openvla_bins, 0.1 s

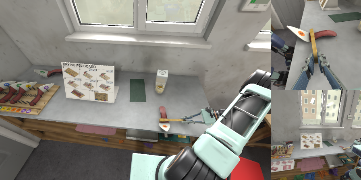R 347 215 784, -80 29 53, 3 -86 51, 13. Base. Head 6 49. Camera 763, 0 -66 -75

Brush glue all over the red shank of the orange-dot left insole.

133 129 128 128 128 128 18 128 128 128 128 128
